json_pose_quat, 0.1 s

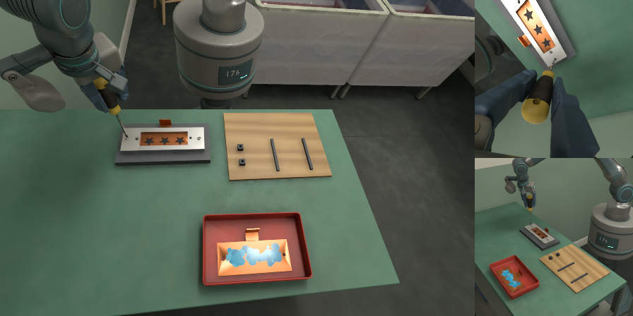R 374 -465 188, -23 0 -97, 31 -95 -7, 31. Base. Camera 818 -426 604, -41 33 -85, 47 88 11
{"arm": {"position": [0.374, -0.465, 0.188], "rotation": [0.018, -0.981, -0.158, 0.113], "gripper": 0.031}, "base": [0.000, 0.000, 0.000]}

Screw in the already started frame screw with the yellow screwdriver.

{"arm": {"position": [0.377, -0.459, 0.188], "rotation": [-0.010, -0.910, -0.399, 0.110], "gripper": 0.022}}
